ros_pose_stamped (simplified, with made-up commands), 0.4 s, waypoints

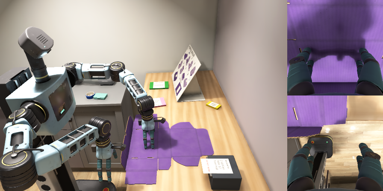R 363 -229 918, -1 -4 -100, 2 -100 4, 112, tips 19 -66 131, 19 66 131, -19 66 131, -19 -66 131. L 524 16 864, 1 0 -100, 2 -100 0, 112, tips 18 67 131, 19 -66 131, -19 -66 131, -19 66 132. Base. Camera 643 -847 1643, -13 85 -51, 99 9 -9
right_pose: {position: {x: 0.3634, y: -0.2289, z: 0.9184}, orientation: {x: 1.000, y: 0.010, z: -0.004, w: 0.021}}
right_gripper: {position: 0.1117}
right_thumb: {thumb_x: 0.0187, thumb_y: -0.0658, thumb_z: 0.1313}
right_index: {index_x: 0.0186, index_y: 0.0661, index_z: 0.1310}
right_middle: {middle_x: -0.0186, middle_y: 0.0660, middle_z: 0.1310}
right_ring: {ring_x: -0.0186, ring_y: -0.0660, ring_z: 0.1313}
left_pose: {position: {x: 0.5240, y: 0.0165, z: 0.8644}, orientation: {x: 1.000, y: 0.011, z: 0.007, w: 0.002}}
left_gripper: {position: 0.1117}
left_thumb: {thumb_x: 0.0185, thumb_y: 0.0666, thumb_z: 0.1309}
left_index: {index_x: 0.0186, index_y: -0.0662, index_z: 0.1307}
left_middle: {middle_x: -0.0186, middle_y: -0.0659, middle_z: 0.1309}
left_ring: {ring_x: -0.0186, ring_y: 0.0658, ring_z: 0.1316}
base: {forward: 0.0000, left: 0.0000, turn_left: 0.000}

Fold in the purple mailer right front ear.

right_pose: {position: {x: 0.4138, y: -0.2329, z: 0.8778}, orientation: {x: 1.000, y: 0.018, z: -0.002, w: 0.026}}
right_thumb: {thumb_x: 0.0187, thumb_y: -0.0659, thumb_z: 0.1312}
right_index: {index_x: 0.0186, index_y: 0.0662, index_z: 0.1317}
right_middle: {middle_x: -0.0186, middle_y: 0.0660, middle_z: 0.1317}
right_ring: {ring_x: -0.0186, ring_y: -0.0656, ring_z: 0.1312}
left_pose: {position: {x: 0.5235, y: 0.0190, z: 0.8511}, orientation: {x: 1.000, y: 0.010, z: 0.010, w: 0.002}}
left_thumb: {thumb_x: 0.0185, thumb_y: 0.0656, thumb_z: 0.1309}
left_index: {index_x: 0.0186, index_y: -0.0662, index_z: 0.1318}
left_middle: {middle_x: -0.0186, middle_y: -0.0688, middle_z: 0.1297}
left_ring: {ring_x: -0.0186, ring_y: 0.0659, ring_z: 0.1306}
